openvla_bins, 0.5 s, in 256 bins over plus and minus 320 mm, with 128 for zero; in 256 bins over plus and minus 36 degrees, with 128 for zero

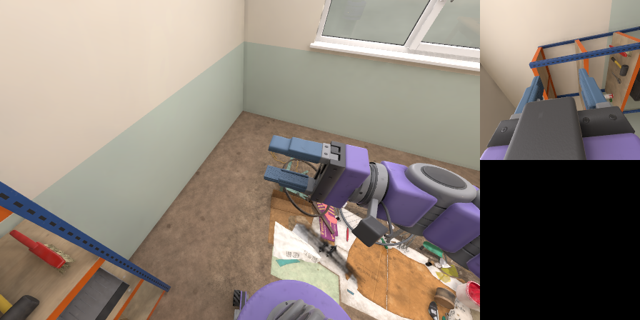R 58 1 315, -94 -26 23, 0 67 75, 63. Base. Head 5 48. Camera 878, 0 -67 -74

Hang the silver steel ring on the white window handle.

128 128 128 128 128 128 170 103 81 100 128 128
